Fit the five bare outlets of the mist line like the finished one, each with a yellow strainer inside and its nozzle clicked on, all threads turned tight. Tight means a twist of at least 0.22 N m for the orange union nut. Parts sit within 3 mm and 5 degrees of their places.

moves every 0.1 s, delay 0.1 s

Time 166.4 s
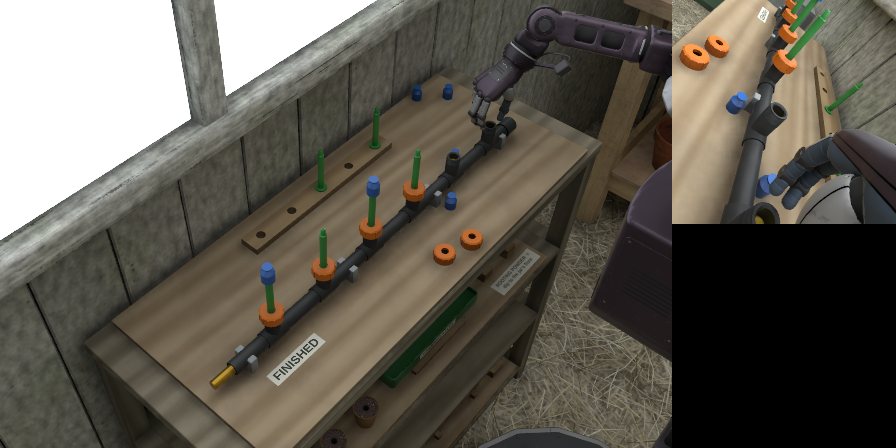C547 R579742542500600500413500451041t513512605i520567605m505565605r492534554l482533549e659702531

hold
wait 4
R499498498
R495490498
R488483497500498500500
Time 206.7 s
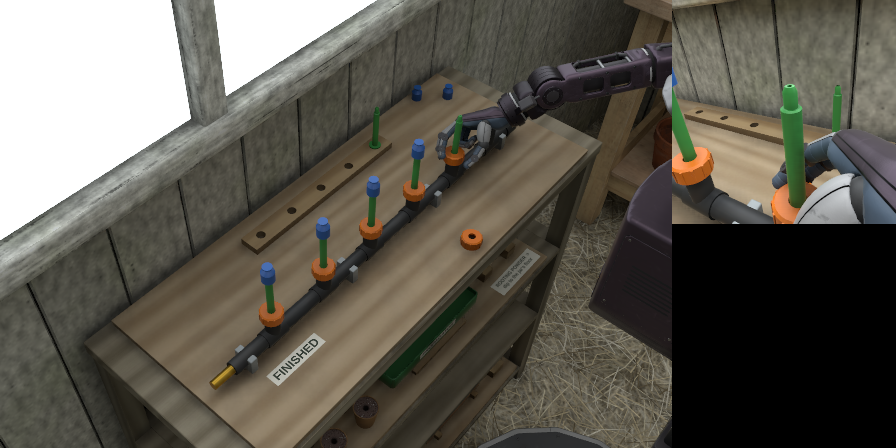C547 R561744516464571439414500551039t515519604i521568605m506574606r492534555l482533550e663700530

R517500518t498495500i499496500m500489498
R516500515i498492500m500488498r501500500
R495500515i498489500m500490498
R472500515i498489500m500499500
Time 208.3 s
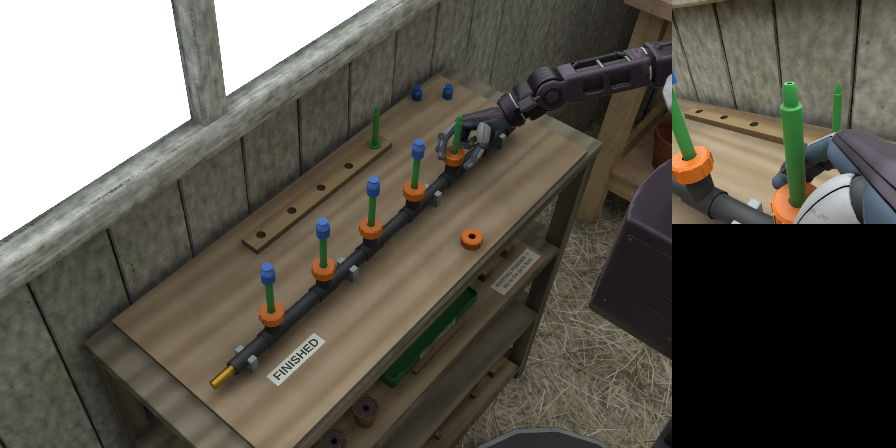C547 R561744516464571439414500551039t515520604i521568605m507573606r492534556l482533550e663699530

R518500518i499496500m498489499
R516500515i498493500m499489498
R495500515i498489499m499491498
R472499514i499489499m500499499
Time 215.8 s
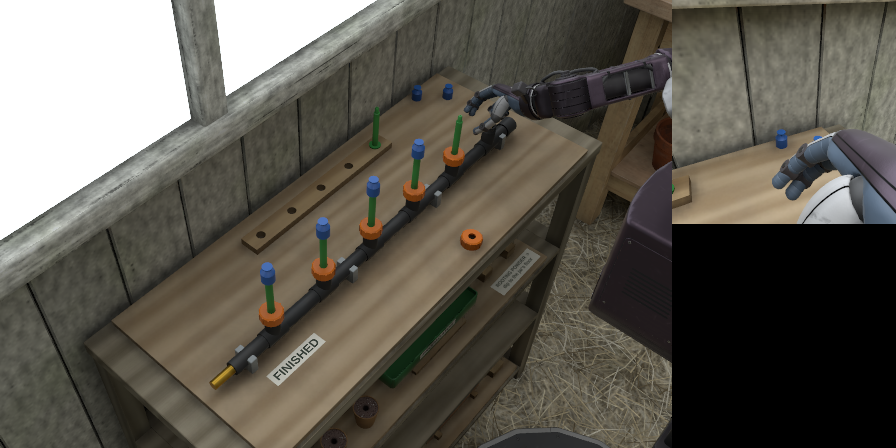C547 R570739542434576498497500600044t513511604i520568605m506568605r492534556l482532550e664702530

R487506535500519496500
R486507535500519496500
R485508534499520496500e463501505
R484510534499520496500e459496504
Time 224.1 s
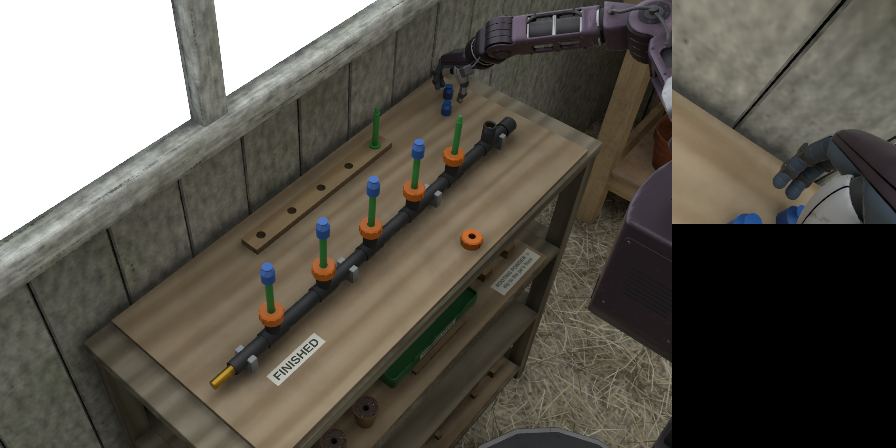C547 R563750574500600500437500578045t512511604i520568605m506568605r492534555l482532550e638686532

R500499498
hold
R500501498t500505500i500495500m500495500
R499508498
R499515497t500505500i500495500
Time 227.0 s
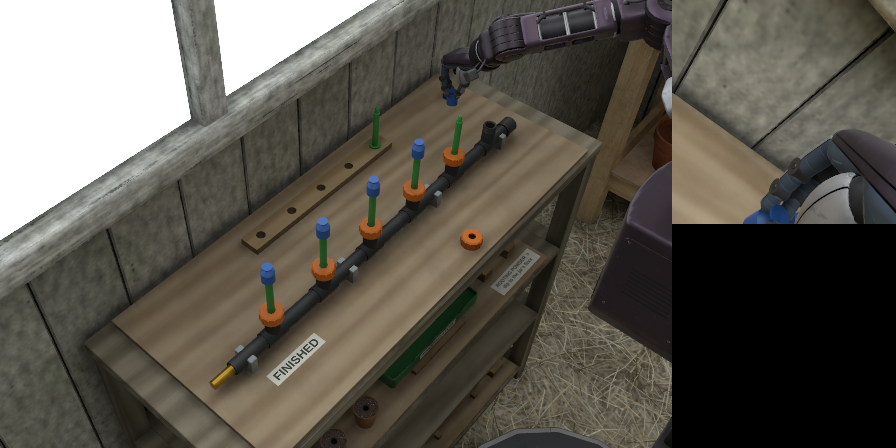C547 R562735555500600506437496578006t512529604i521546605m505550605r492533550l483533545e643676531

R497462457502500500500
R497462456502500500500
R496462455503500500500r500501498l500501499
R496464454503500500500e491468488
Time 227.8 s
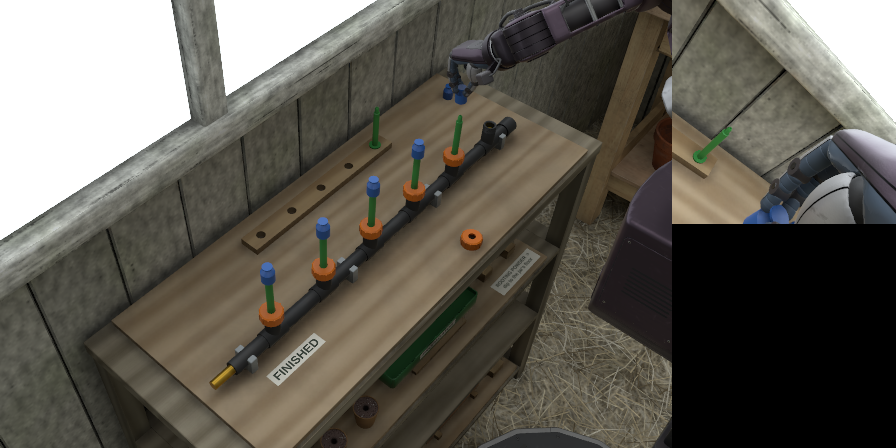C547 R559709522499599512437490577006t512529604i521546605m505550605r492534548l482534543e638654521

R499499486e495490493
hold
R499500498r500501500
hold
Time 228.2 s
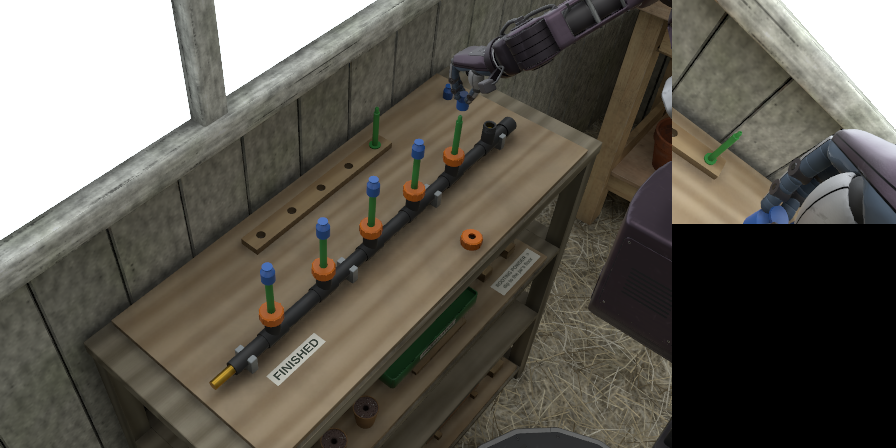C547 R559709519499599513437490577007t512528604i520546606m505549605r492536547l482535542e636651519

hold
R500506499498500501500
R500511499496500503500
R500514500496500503500
R500513500
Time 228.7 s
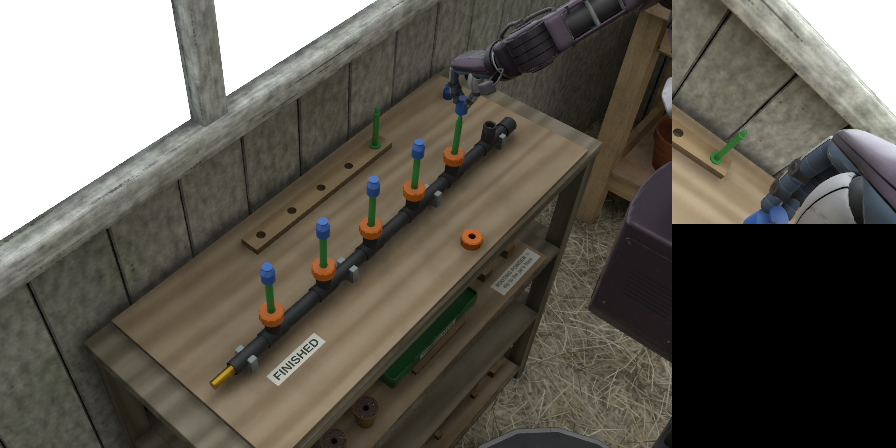C547 R559713519497600509437491577007t512528604i520546606m505549605r492536547l482535542e637654521

R500512498499500501500
R499510498
R500510498t502510497
R500512499t503512497
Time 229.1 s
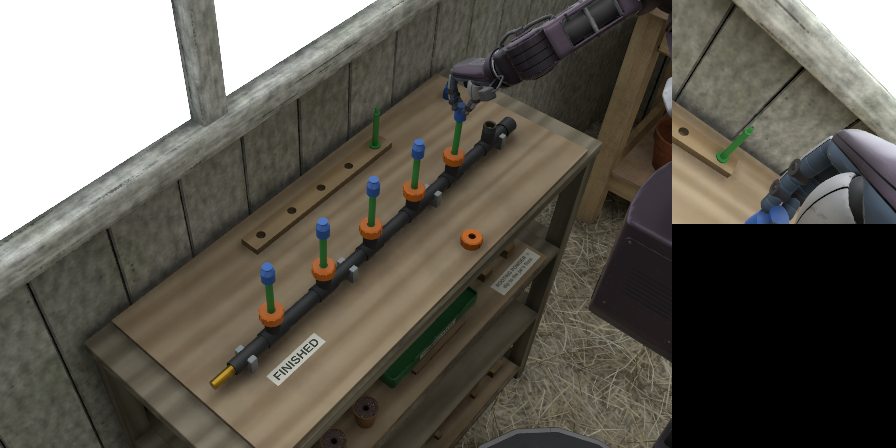C547 R559716519495600509437490577007t512528604i520546606m505550604r492536547l482535542e637655522

R500513499t502513496i498494497m500495499
R500515499t502513496i498493497
R500515500
R499512500
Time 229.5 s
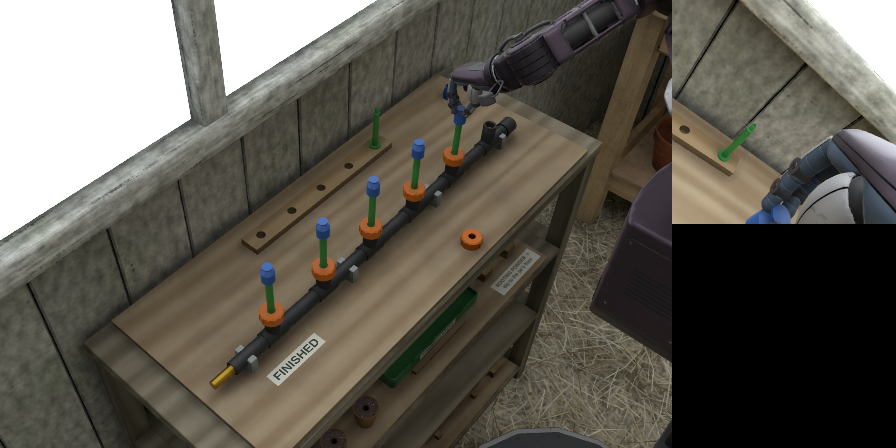C547 R559717519494599509437489577006t511530604i520546606m505551604r492536547l482535542e636656523

R499509500
R499506500
R499501500
R499498499
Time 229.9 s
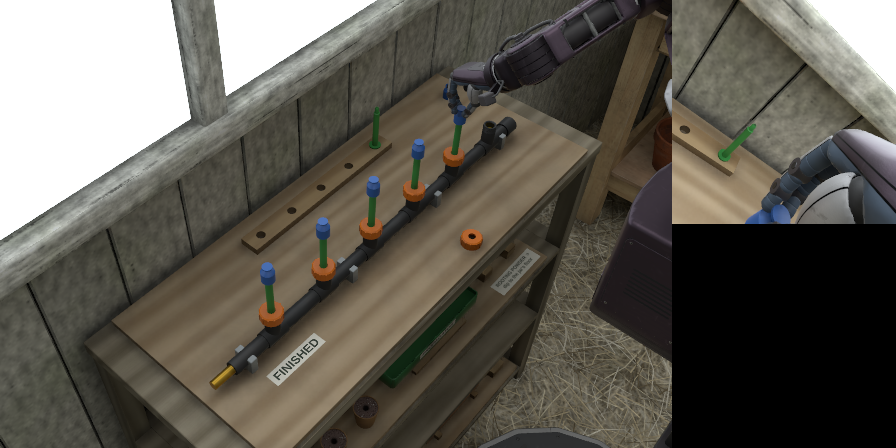C547 R559717519495600509437490577006t511530604i520546606m505551604r492536547l482535542e636656523

R499497499
hold
Rt502509497i499495498m500496498
Rt502510497
Rt503512496i499494498m499495498
Rt501506498i499497499m500498499
Rt500501500i499500500m500500501
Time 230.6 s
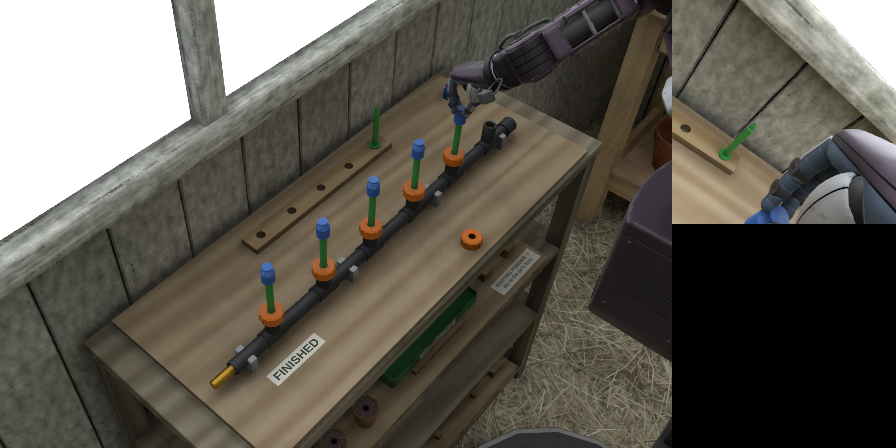C547 R559717519496600508437491577007t511528604i520546605m505550605r492536547l482535542e636656523

Rt500498500i500503500m500502500
Rt500496500i500504500m500504500
Rt501490499i501514499m500511499r500500501l500500501
Rt502486500i500516500m500513500r500497503l501497503
Rt502491500i500512500m500508500r500498505l500499504
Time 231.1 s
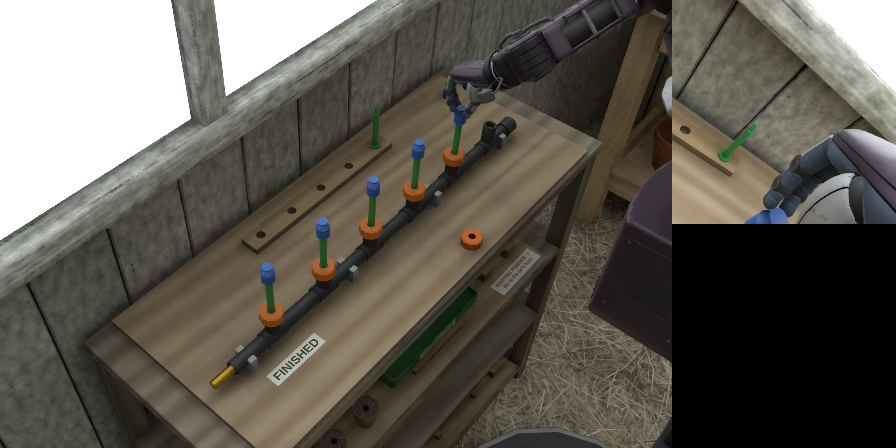C547 R559716519496600508437491577022t511522604i520554605m505557605r492536548l482535543e637656523

Rt501497500r500499503l500499505
Rr500500502l500500504
Rr500500502l501499503
hold
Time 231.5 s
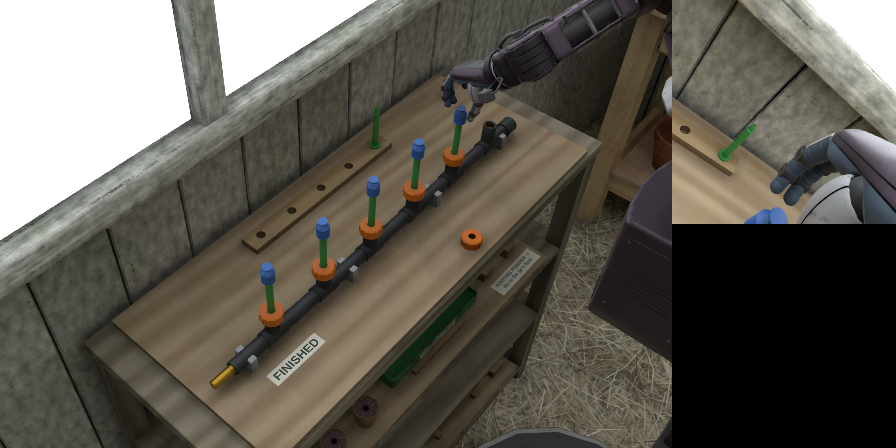C547 R559716519496600508437491577034t513516604i520563605m505563605r492534552l482533549e637656523

Rr500500502
Rr500500502l500500501
hold
R497496498500500499500
R493489495r500500501e494491494
R480490495501498498500e481490491
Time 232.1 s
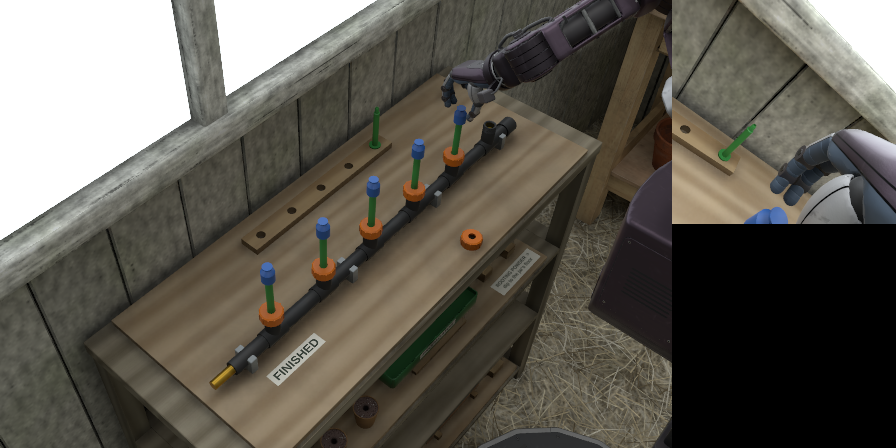C547 R559716519496600508437492577034t513516604i520563605m505563605r492533555l482533550e635655522

R463500496501497496500e464495490
R452512505501497495500e454506493
R450519517500497496500e456515496
R457522529499498497500e465522500
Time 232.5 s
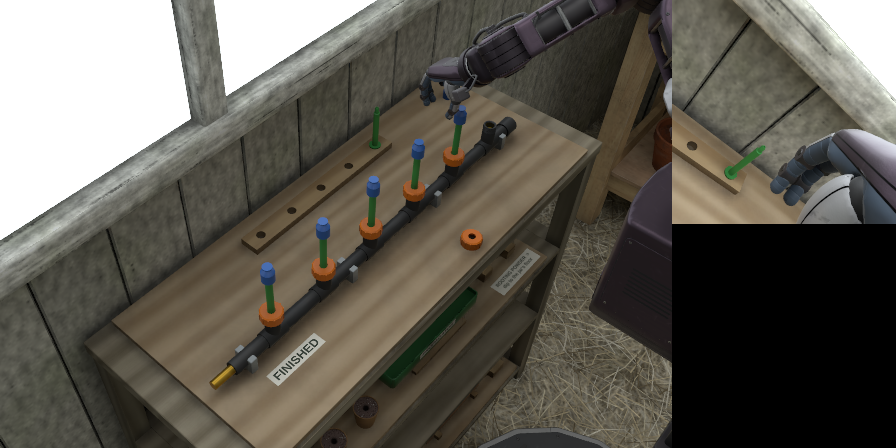C547 R544716519501600509434494575034t513516604i520563605m505563605r492533555l482533550e620656519

R464524537498500499500e472526503
R470525540497501501500e476529504
R474526540496502502500
R479526535496503503500
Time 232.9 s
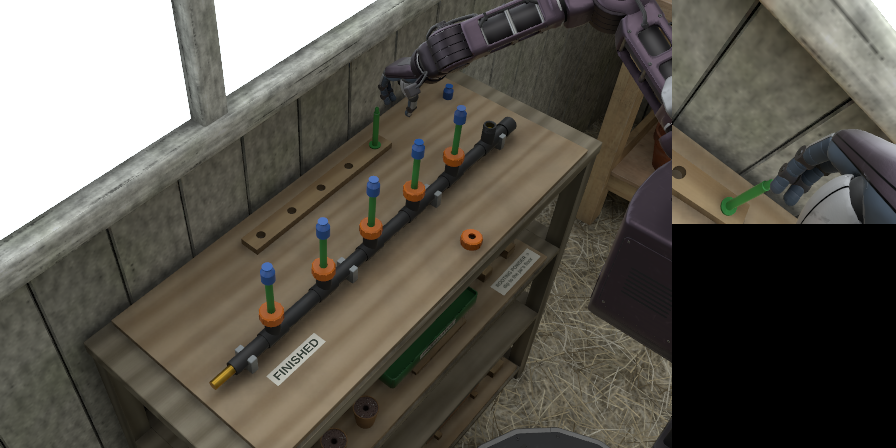C547 R530726534503600505434499575034t513516604i520563605m505563605r492533555l482533550e610666520

R483523527496503503500
R489517516
hold
R499502501501501501500
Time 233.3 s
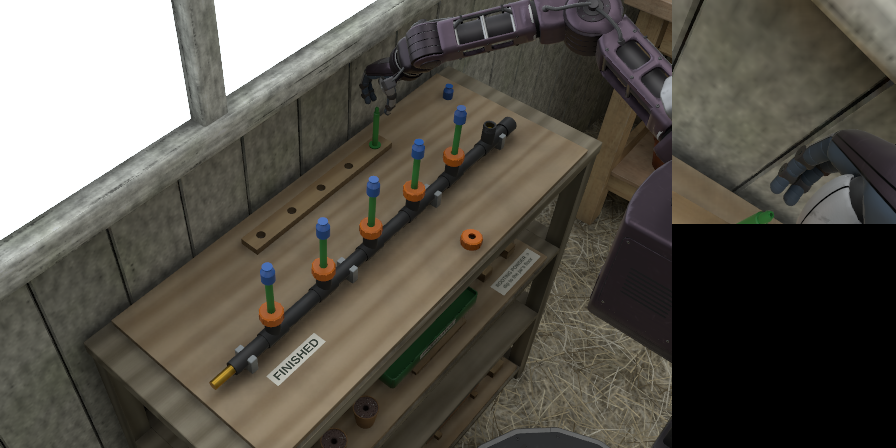C547 R524734543501600500436501577034t513516604i520563605m505563605r492533555l482533550e605674520

hold
hold
R500507499t500505500i500494500m500494500
R501514499t500511500i500488500m500488500
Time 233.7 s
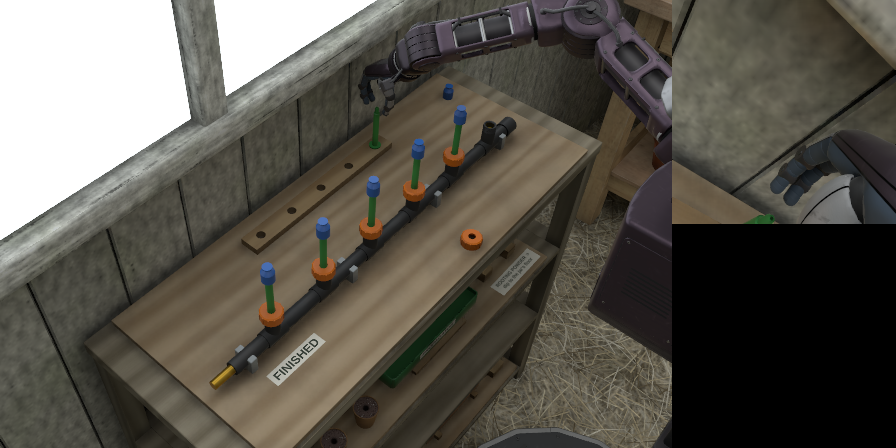C547 R524734543500600500437500578034t513516604i520563605m505563605r492533555l482533550e605675520

R501517499t500511500i500488500m500488500
R501513499t500510500i500494500m500495500
R500508499t500503500i500495500m500495500
Rt500503500
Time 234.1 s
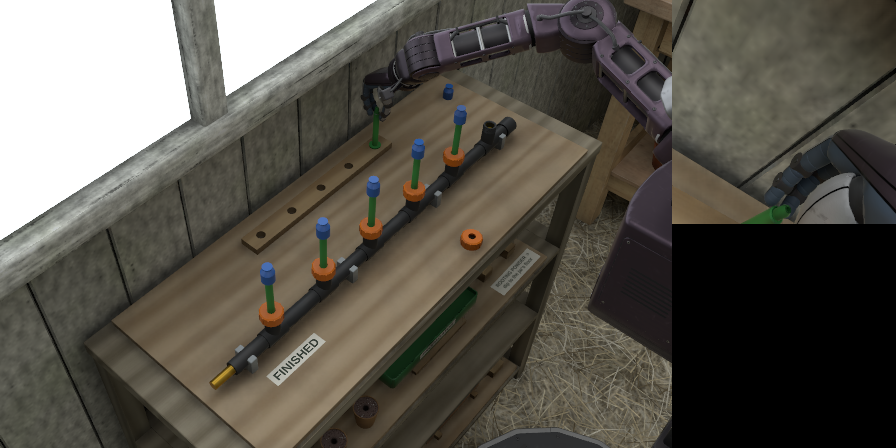C547 R524740544500600500437500578011t513528604i520551606m505552605r492533555l482533550e605678521

Rt500501499i499497499m500498499
Rt501507498i499495498m500496498r500501499l500500499
Rt501511497i499494498m499495498r500500497l501500498
Rt501509498i499495499
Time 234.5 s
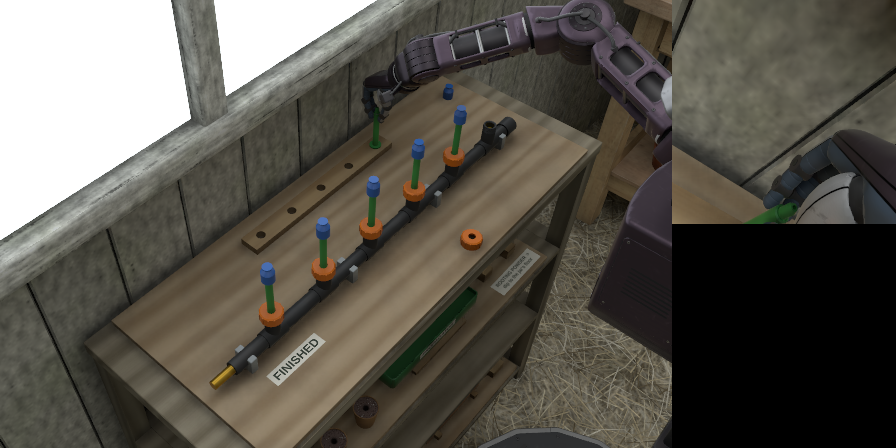C547 R524741544500600500437500578006t513530604i520548605m505548604r492534555l482533550e605678521

Rl501500498
Rt501509497i499494498m500496498r500500498l500500498
Rr500500498l500500498
R501497498t500509497r500500498l500500498
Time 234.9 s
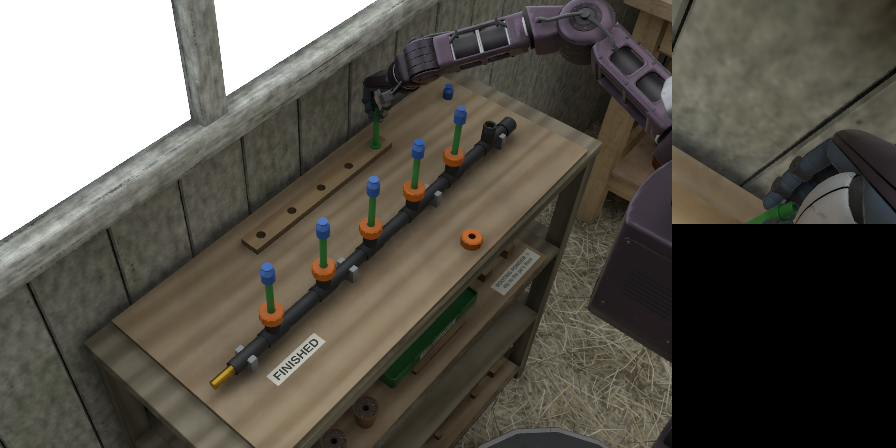C547 R524741544500600500437500578004t513531604i520548605m505547605r492533552l483533547e605678521

R502489498r500500498l500500498e503491499
R507479498t500507498i499496499m500497499r500500498
R522475498l500501498
R538475497499500500500t501506498r499501499
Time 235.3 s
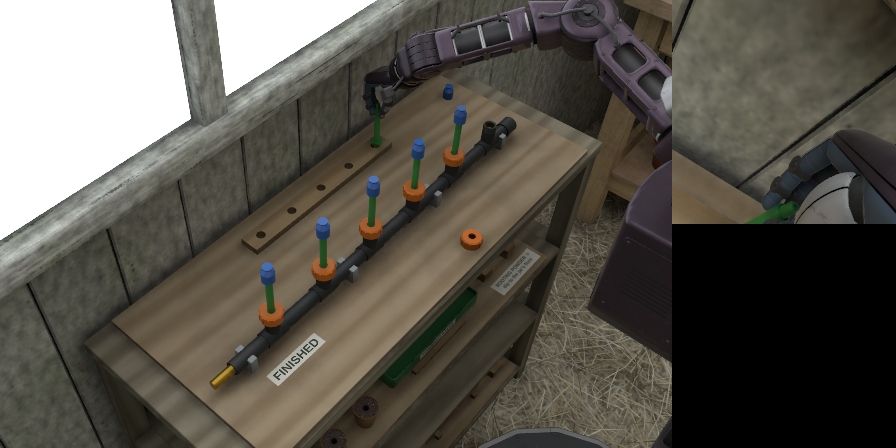C547 R526736543500600500437500578004t512531604i520548605m505548605r492533549l482533545e609673522

R549477498
R551478497e551481510
R551480497r500501499l500501500e552485508
R551480496t500506498e556497509
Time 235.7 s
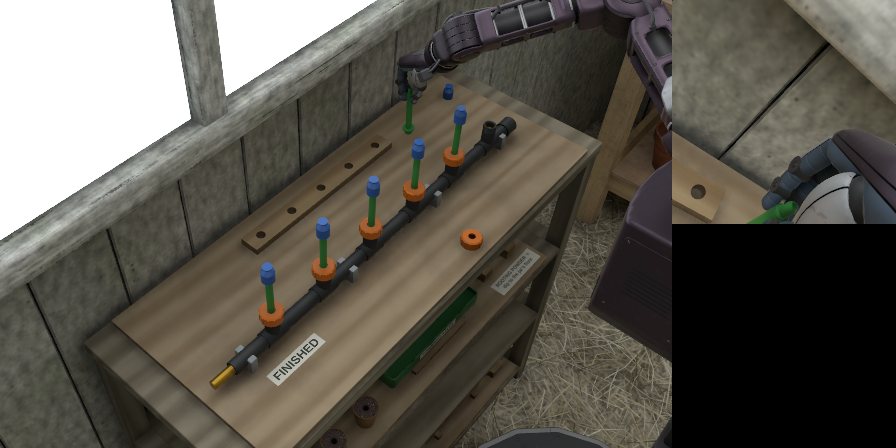C547 R544727543499600500437500578005t513530604i520547606m505548605r491534549l482534544e628666526

R553482497r500501500
R553482497
R551483497
R547485496
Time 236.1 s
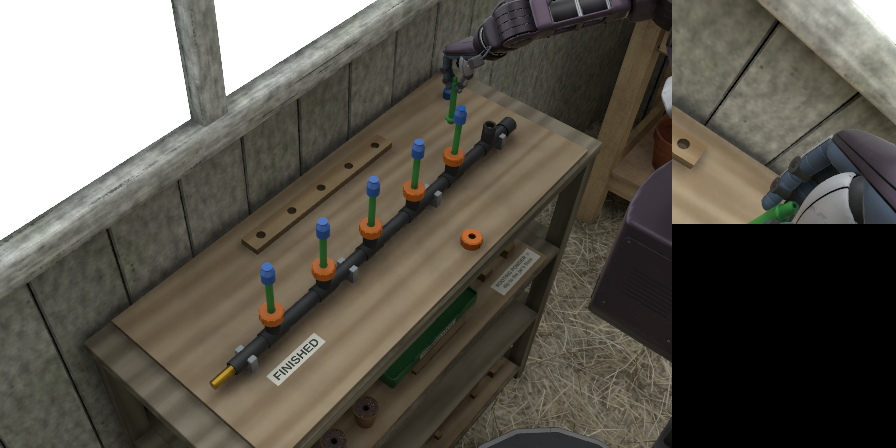C547 R565720542499600500437500578005t512530604i520547605m505548605r492535548l482535544e650667528

R539490497
R529495498
R516498499
R506500499t501505499i499497499m500498499
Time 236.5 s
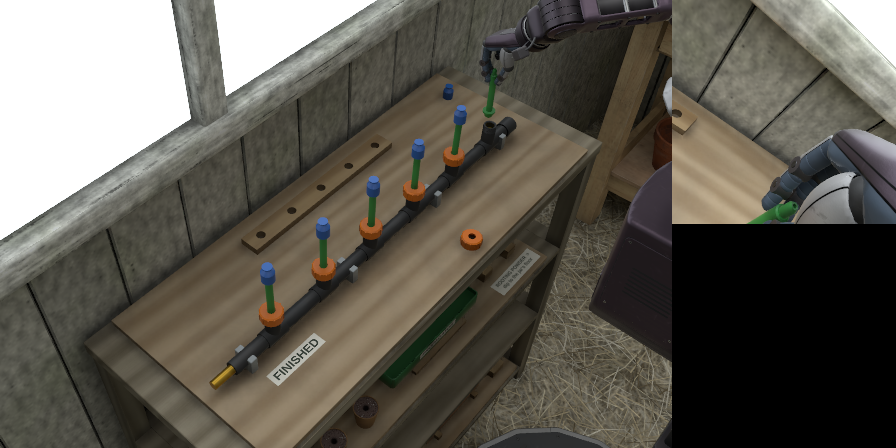C547 R579717542499600500437500578005t512530604i520547605m505548605r492535549l482535544e662670527

hold
Rr500500501l500499501
hold
R500504499t500504499i499498499
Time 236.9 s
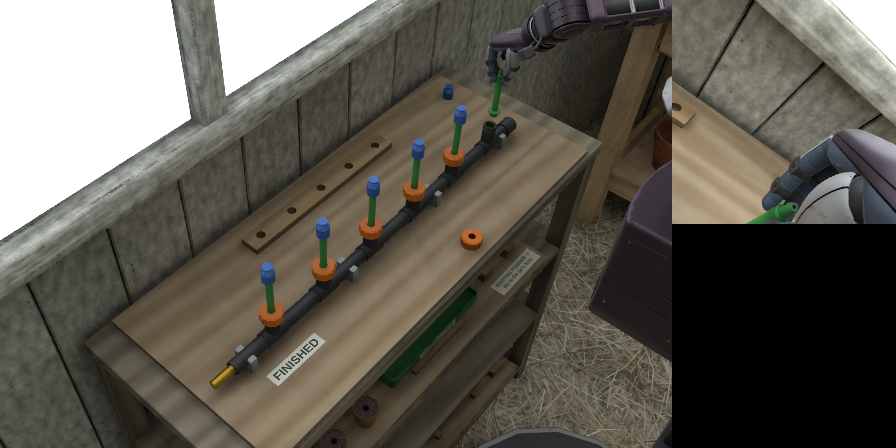C547 R579717542500600499437500578005t512530604i520547605m505548605r492535549l482534544e663671527

R499513499500500502500r500500501l501500501
R499520500500500503500
R499522500e502508502
R500516499e501504501
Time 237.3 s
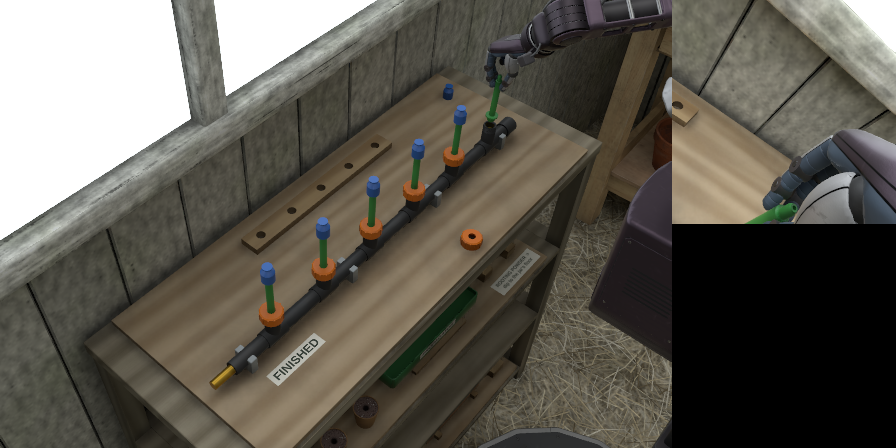C547 R579722542497600499437499578006t512530604i520548605m505548605r492535550l482534545e663674528

hold
hold
hold
Rt500503499
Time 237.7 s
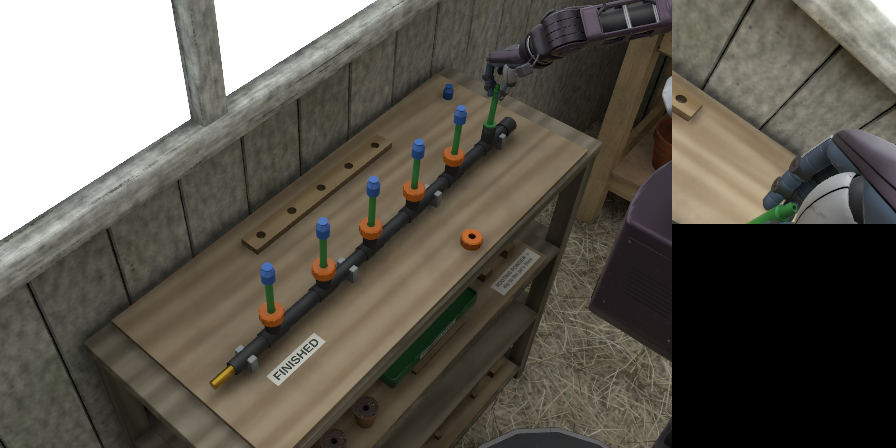C547 R579725542497600499437499578006t512530604i520548605m505548605r492535550l482534546e663674528

Rt500501500i500499500m500499500
Rt500499500i500501500m500501500
Rt500497500i500503500m500504500
Rt500495500i500506500m500506500
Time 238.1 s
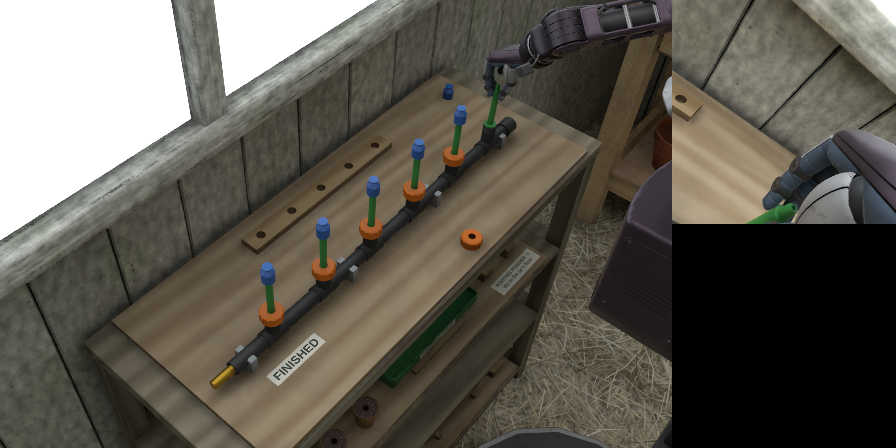C547 R579725542497600499437499578008t512528605i520549606m505548605r492535550l482534546e663674528

Rt500484500i500517500m500517500r500500502l500500501
Rt500476500i500526500m500525500r500499504l500499503
Rm500521500l500499503
Ri500512499l500499502
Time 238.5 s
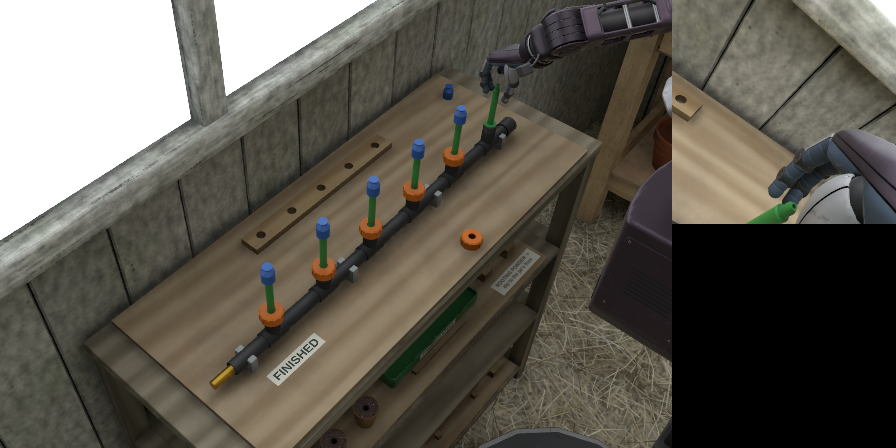C547 R579725542497600499437499578046t512511605i520569606m505569605r492534553l482533547e663674528

Rr500500502l500500501
Rl500500501
Rl500500501
hold
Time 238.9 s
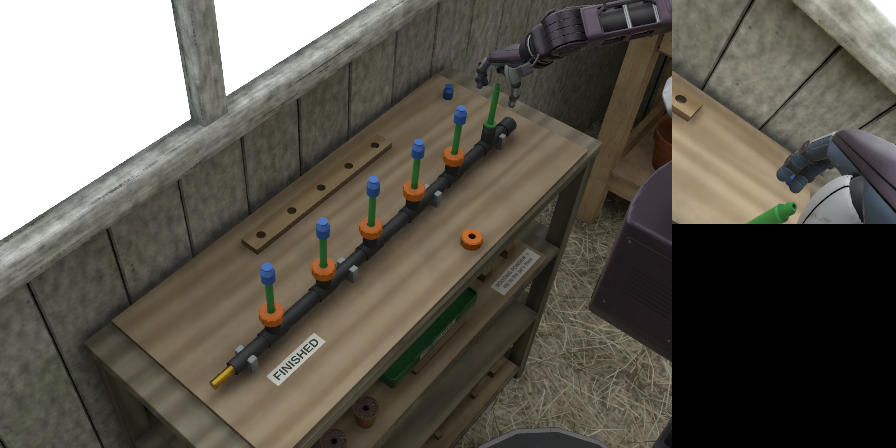C547 R579725542497600499437499578061t512503605i520576605m505576605r492534555l482533550e663674528

hold
R500498499
R501488500
R504476500499498501500
R513466500497494503500
R522463497495489506500
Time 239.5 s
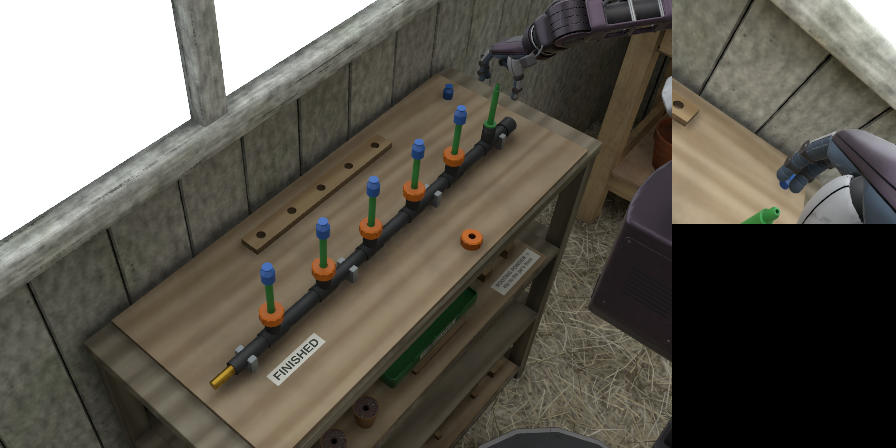C547 R581718542496600498434499576061t512503605i520576605m505576605r492534555l482533550e667673526

R523471486494487506500
R517483472493487506500
R506500460493486506500
R498515453491485506500
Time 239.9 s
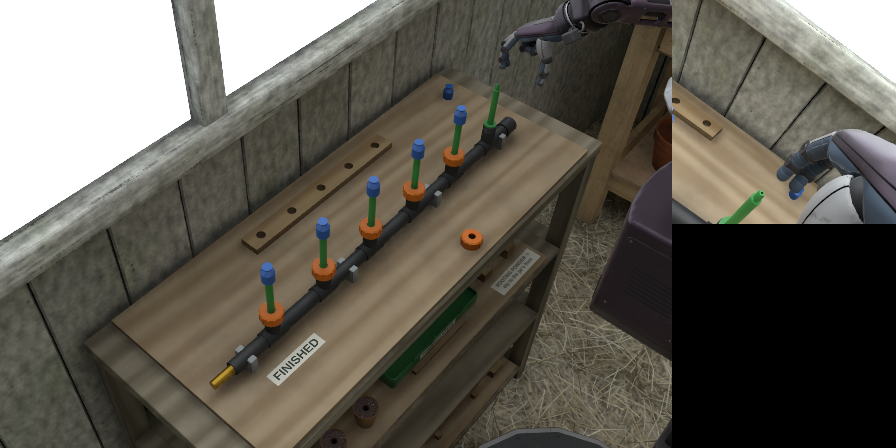C547 R588710533488599488422499563061t512503605i520576605m505576605r492534555l482533550e678679523

R492527453490484506500
R489533455490484505500
R487537459490484505500e497507503
R485539461489484505500e491504505
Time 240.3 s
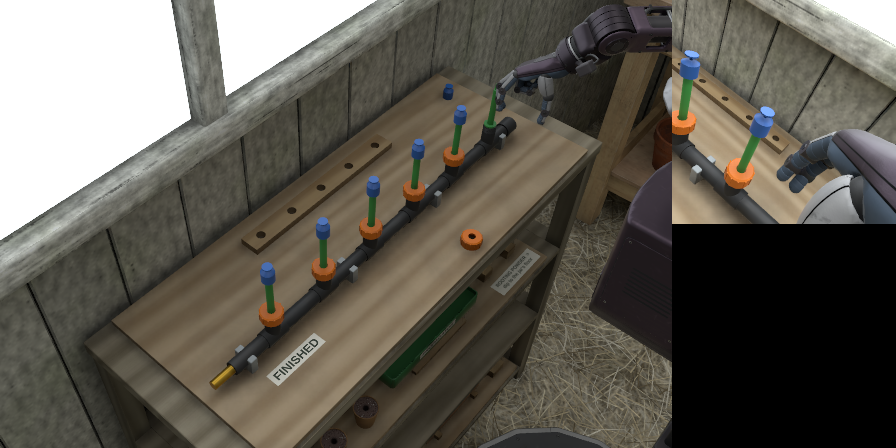C547 R585722515486595472411499545061t512503605i520576605m505576605r492534555l482533550e679684524

R483540463489484504500e484506509
R481541463489485503500
R479542465489486503500
R478542466491488502500
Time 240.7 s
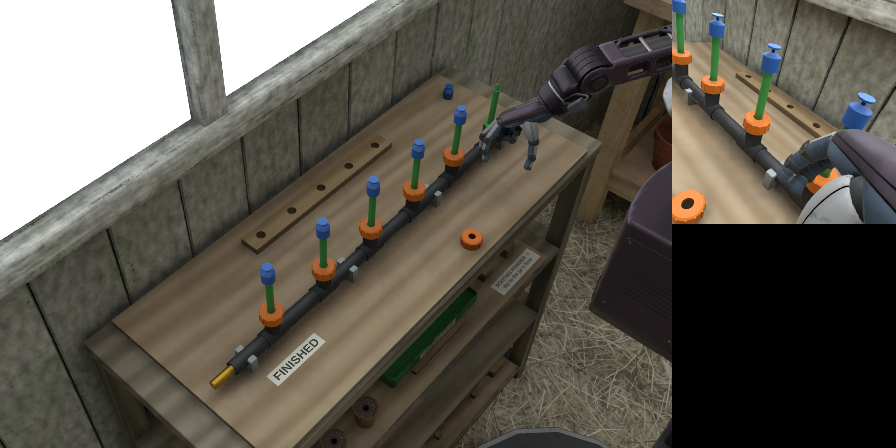C547 R578737501489589456403500526061t512503605i520576605m505576605r492534555l482533550e670685528

R477540468495492501500e459516513
R477537470498497501500
R478529475
R482521481
